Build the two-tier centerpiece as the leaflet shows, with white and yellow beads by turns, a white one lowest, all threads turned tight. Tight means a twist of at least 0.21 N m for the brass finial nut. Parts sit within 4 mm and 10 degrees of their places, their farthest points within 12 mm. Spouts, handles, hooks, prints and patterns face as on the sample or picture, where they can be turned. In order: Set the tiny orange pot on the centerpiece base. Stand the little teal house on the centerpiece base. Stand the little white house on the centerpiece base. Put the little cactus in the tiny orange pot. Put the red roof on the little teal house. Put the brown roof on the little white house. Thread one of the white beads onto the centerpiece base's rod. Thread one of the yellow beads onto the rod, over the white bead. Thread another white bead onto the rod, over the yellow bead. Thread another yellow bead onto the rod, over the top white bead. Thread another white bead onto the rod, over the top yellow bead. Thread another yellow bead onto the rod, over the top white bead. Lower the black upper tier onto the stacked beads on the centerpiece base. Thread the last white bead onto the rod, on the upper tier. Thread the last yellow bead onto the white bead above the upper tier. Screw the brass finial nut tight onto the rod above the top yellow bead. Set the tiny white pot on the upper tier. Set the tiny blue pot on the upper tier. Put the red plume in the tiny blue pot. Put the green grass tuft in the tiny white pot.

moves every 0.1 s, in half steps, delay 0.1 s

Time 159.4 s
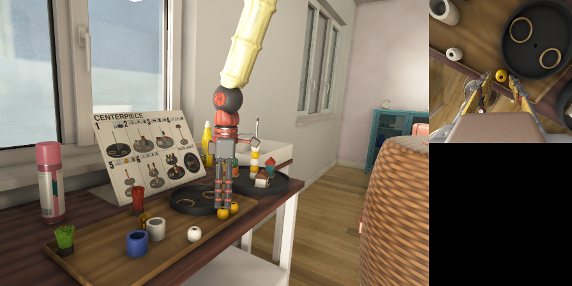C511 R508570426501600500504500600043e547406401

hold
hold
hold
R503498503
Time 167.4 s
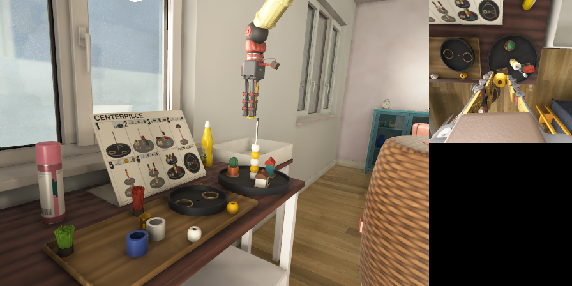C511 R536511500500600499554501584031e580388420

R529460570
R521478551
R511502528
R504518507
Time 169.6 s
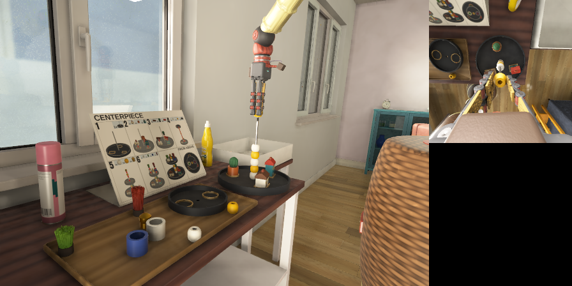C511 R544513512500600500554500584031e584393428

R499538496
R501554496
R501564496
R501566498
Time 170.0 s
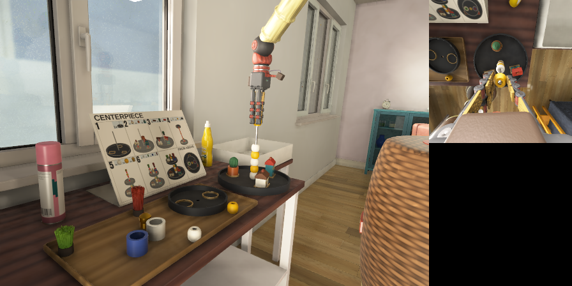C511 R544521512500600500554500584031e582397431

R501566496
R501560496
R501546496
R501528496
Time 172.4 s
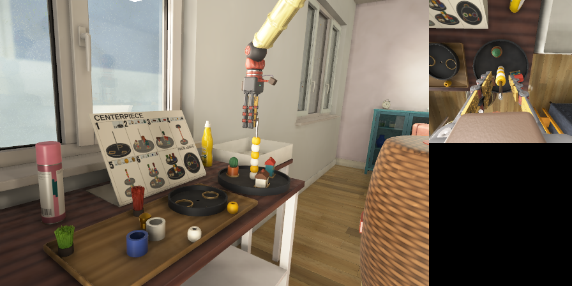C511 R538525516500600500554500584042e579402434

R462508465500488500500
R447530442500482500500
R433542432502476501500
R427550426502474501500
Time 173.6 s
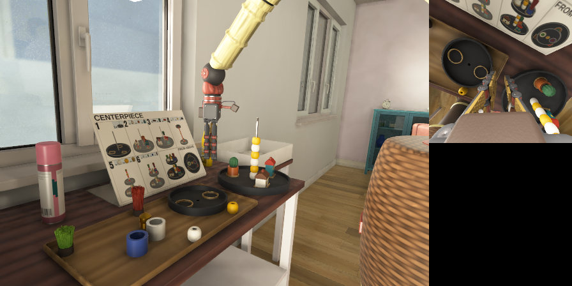C511 R497553480501600500511500599020e553413423

R463584461499486502500
R481574478
R494554492
R502526499501500502500
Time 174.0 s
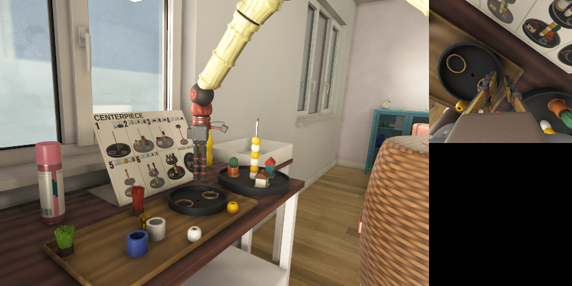C511 R489570473501600500503500600020e545425423

hold
hold
hold
hold
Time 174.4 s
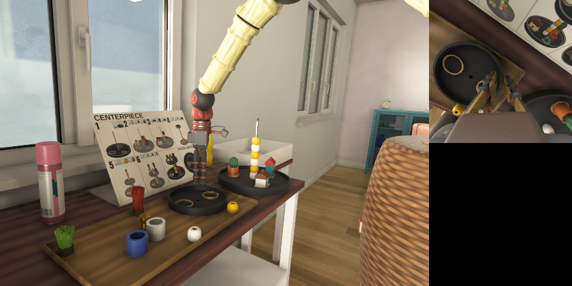C511 R490572473500600500502500600020e544427423

hold
R501498502
hold
hold
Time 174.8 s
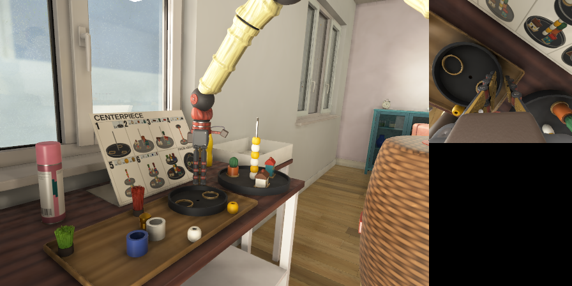C511 R490572473500600500502500600020e544427423

hold
R502508501500498500500
R501520502500496500500
R502528501500496500500
R500524500
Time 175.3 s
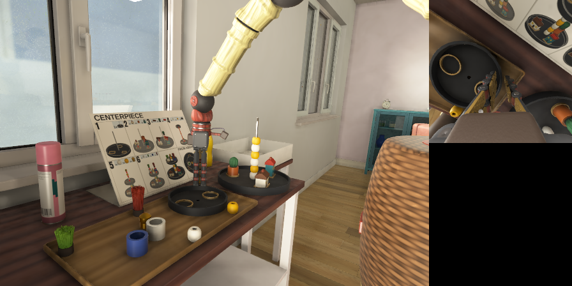C511 R490575474500600500501500600020e544429424

R502514499
hold
hold
R501496498500500500480
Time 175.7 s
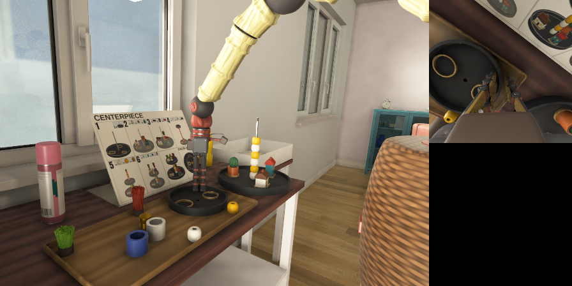C511 R489579474500600500500500600020e543432425

R501496498
hold
hold
hold
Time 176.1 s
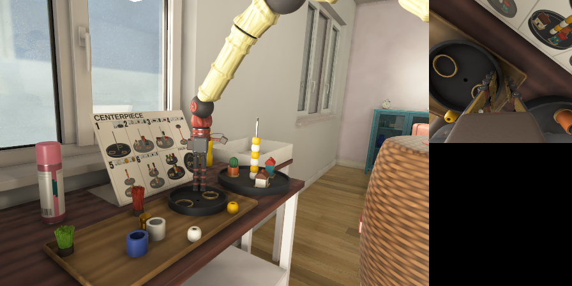C511 R489579474500600500500500600020e543432425

hold
hold
hold
hold
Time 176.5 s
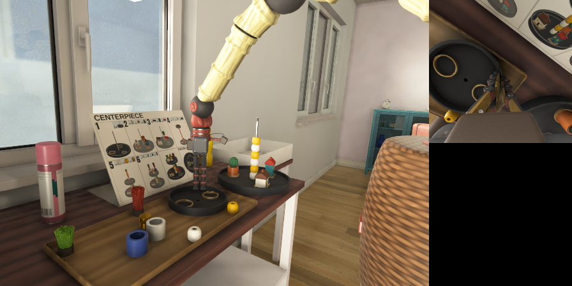C511 R489579474500600500500500600003e543432425

hold
hold
hold
hold
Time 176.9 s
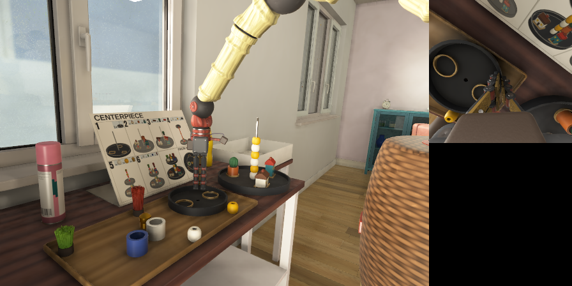C511 R489579474500600500500500600002e543432425

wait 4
R503496497
hold
hold
hold
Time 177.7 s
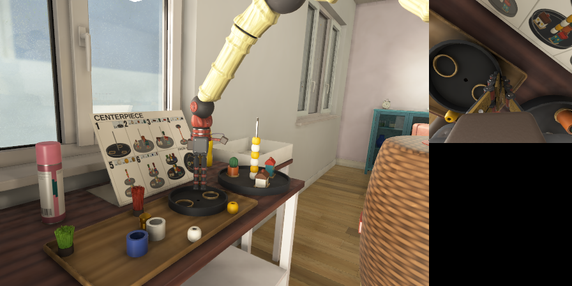C511 R490579474500600500500500600002e543432425

R500476500
R500452500
R502420501
R506402502
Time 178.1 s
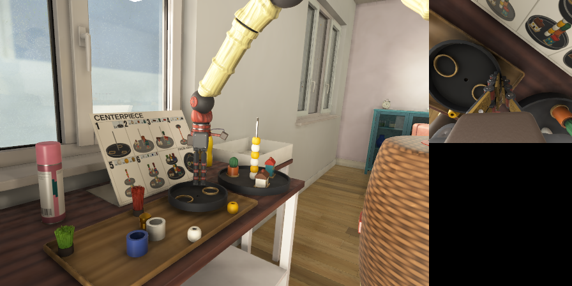C511 R489575474500600501500499600002e544429424

R510390509498496499500
R514388516498494499500
R520390526498492499500
R526392534498490499500
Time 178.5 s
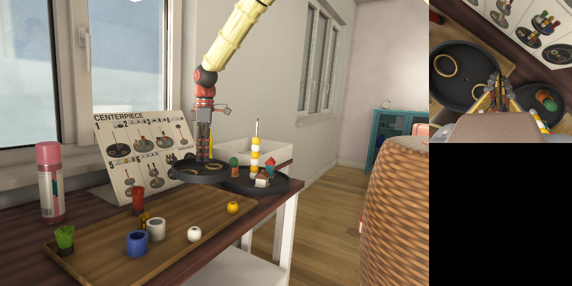C511 R492551476500600501497499600002e549414420

R532398542498488499500
R538402550498486499500
R545410557500484500500
R547416564500482500500
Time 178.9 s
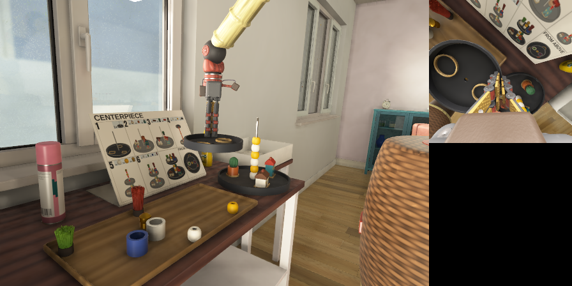C511 R499530486500600500487500599002e558404420

R551422565500480500500
R551424565500480500500
R551424565500480500500
R549428563500480500500
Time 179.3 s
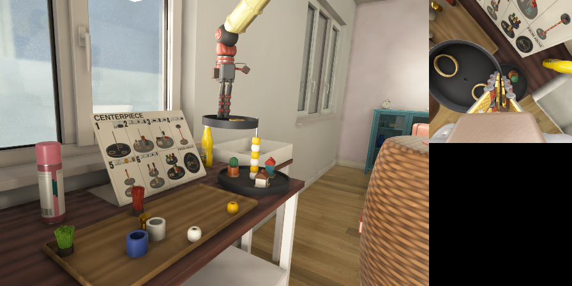C511 R509514500499600500473500596002e566398423

R542446553501484498500
R531470537501488498500
R518498519
R505516503500498500500
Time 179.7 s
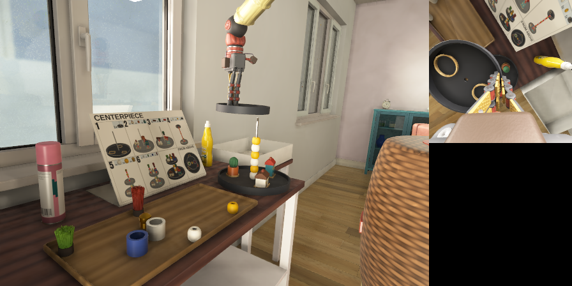C511 R518505511500600500462500593002e571398427

R501514496
R501502496
hold
R503494497498500499500
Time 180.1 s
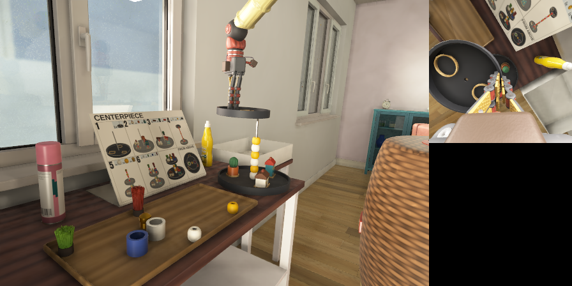C511 R518508511500600500462500593002e571399428

hold
hold
hold
hold
R500494494
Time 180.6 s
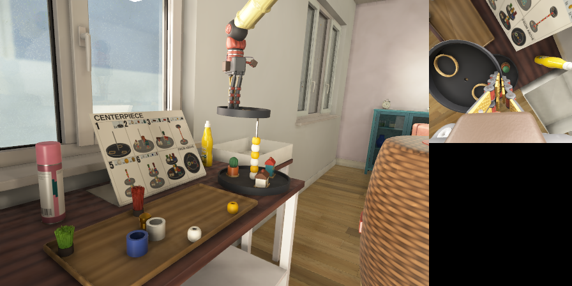C511 R518508511500600500462500593002e571399428

hold
hold
R501496496
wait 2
R513496512
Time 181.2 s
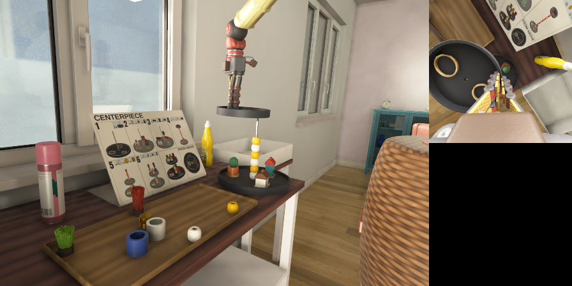C511 R518508511500600500462500593002e571399428

R529496532498500499500
R549498559
R560498576498500499500
R562498579499500498500
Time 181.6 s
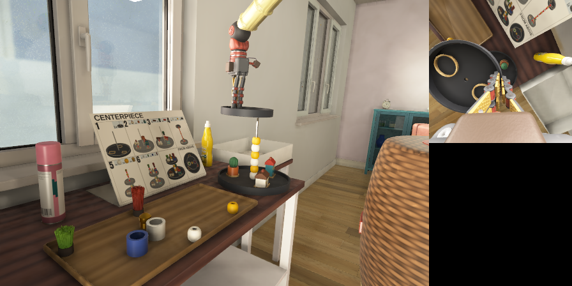C511 R523509517500600499462501593002e573402433

R553498566499500498500
R535498540
R518498517
R507500504
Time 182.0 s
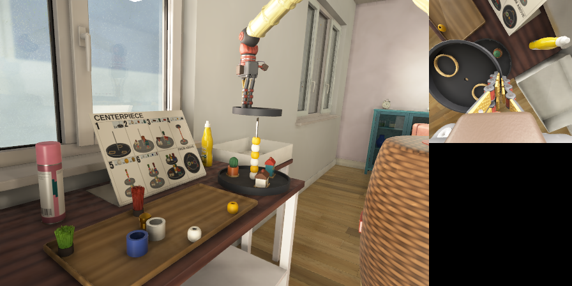C511 R534509532501600497462503592002e577410441

R504504501
R502510499
R502512499
R501512496
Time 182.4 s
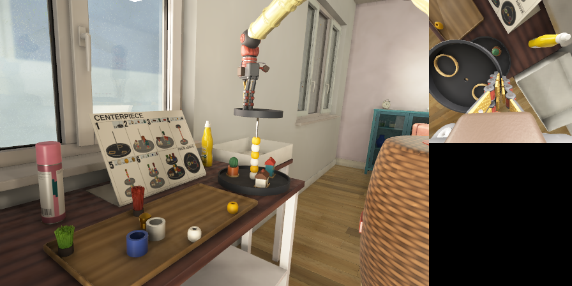C511 R535511533501600498462502593002e577411442

R501512496
hold
hold
hold
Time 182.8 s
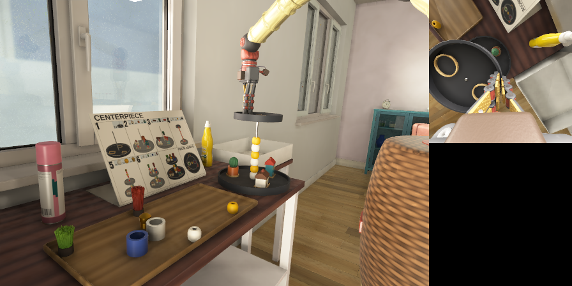C511 R535515534501600498462502593002e577413443

hold
R501498496
R501502496
R503504497
R503504497
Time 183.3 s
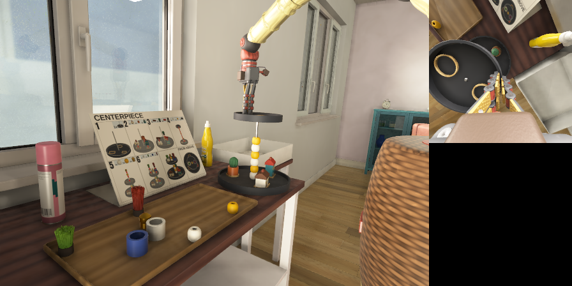C511 R535515534501600498462502593002e577413443

R501506496
R502506494
hold
R501496496
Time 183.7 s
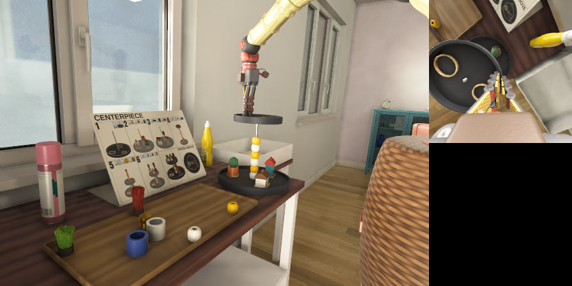C511 R535517534501600498462502593002e577414444

hold
hold
R501510496
R501524496
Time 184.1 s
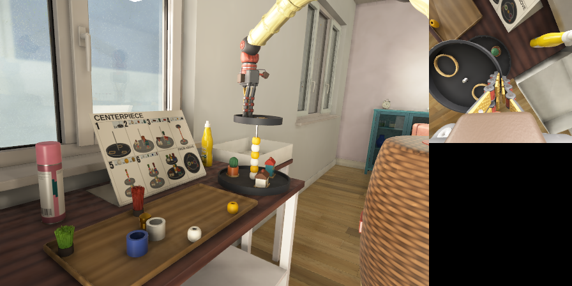C511 R535517534501600498462502593002e577414444

R501536496
R501536498
R501536496
R502534494
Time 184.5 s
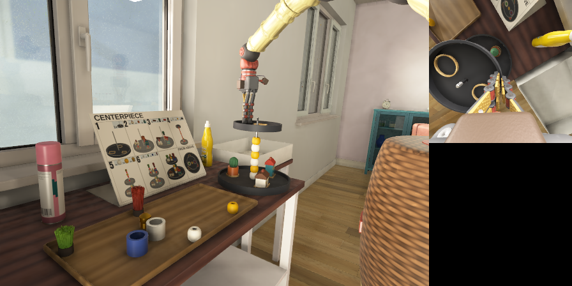C511 R535525534501600498462502593002e576417445

R502528494
R501518496
R501506496
hold
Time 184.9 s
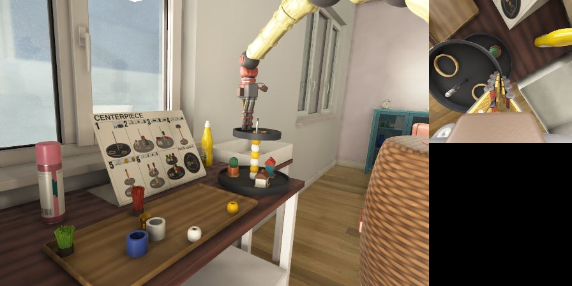C511 R535532533501600498462502593002e576420446

R503494497
hold
hold
hold
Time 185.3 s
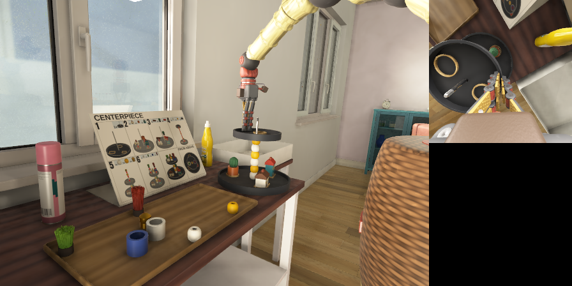C511 R536532533501600498462502593002e576421446

R499496496500500500514
hold
R501496496
hold
hold
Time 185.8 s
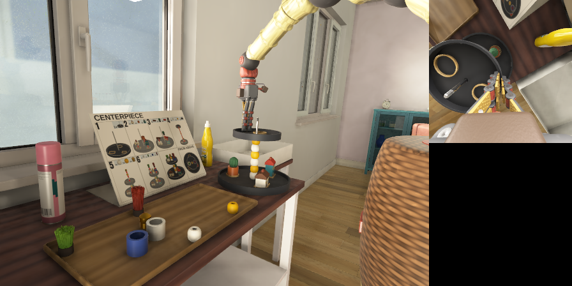C511 R535532533501600498462502593002e576421446

hold
hold
hold
hold
